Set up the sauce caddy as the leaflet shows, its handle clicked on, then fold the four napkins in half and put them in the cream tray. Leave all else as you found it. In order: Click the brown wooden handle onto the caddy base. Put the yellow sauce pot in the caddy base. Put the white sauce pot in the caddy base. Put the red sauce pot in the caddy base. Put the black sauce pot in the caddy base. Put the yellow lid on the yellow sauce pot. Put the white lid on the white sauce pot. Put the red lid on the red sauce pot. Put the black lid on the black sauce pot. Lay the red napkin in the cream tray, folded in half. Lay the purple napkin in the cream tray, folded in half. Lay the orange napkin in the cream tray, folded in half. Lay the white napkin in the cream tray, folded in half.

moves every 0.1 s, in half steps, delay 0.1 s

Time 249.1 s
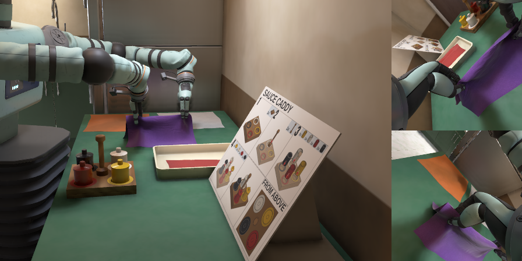C517 R450596603500600501494499600000t513528606i518541605m502539606e438536510 L491594610500600499486501599000t517465603i518452603m505462605e423548663

R496454497 L497464495
R496460497 L498468496
R496466497 L498472496
R497474499 L498478496
R499482498 L498486496
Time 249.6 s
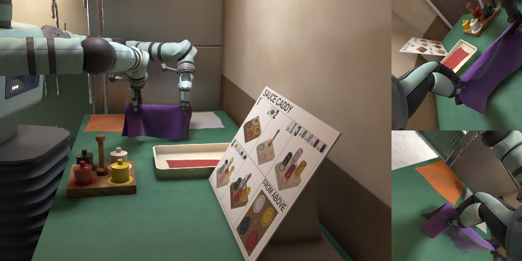C517 R450586603500600501494499600000t513528606i518541605m502539606e438530509 L491586609500600499486501599000t517465603i518452603m505462605e424544663

L496492497
R496494497
L497496499
hold
hold
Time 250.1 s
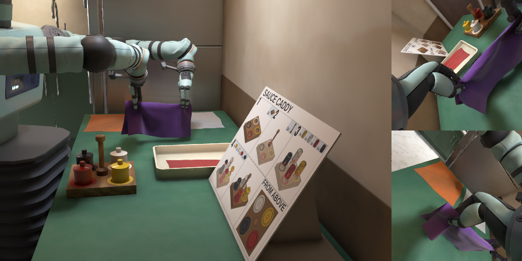C517 R450585603500600501494499600000t513528606i518541605m502539606e438529509 L491586609500600499486501599000t517465603i518452603m505462605e424544663

hold
hold
hold
hold
hold
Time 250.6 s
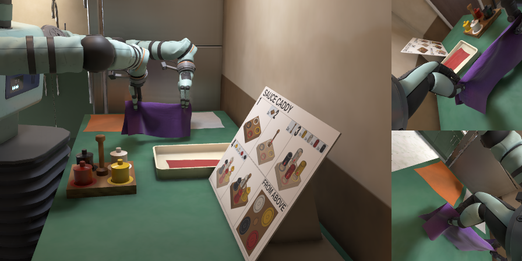C517 R450585603500600501494499600000t513528606i518541605m502539606e438529509 L491586609500600499486501599000t517465603i518452603m505462605e424544663

hold
hold
hold
hold
hold
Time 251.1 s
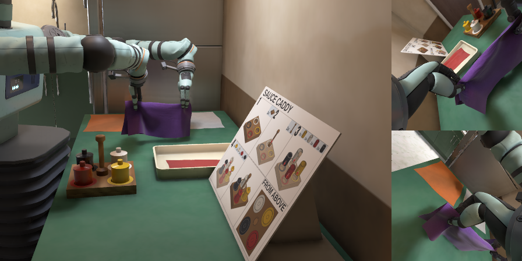C517 R450585603500600501494499600000t513528606i518541605m502539606e438529509 L491586609500600499486501599000t517465603i518452603m505462605e424544663

hold
hold
R504498494 L502496495501498497500
R511496490 L509496491
R517496485503500501500 L517496485501498497500
R522496481 L524496480502496495500
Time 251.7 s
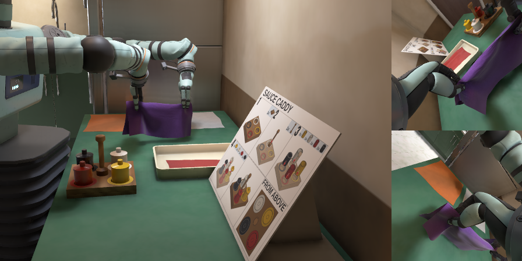C517 R452585602500600502494499600000t513528606i518541605m502539606e439531507 L493586608501600500485501599000t517465603i518452603m505462605e426545662

R531496476503500501500 L531496476504494494500
R537496471504500500500 L535494472503492492500
R544496468504502500500 L543494469505490491500
R548496466504502500500 L546494467505490491500
R548496466504500500500 L548494466504490489500
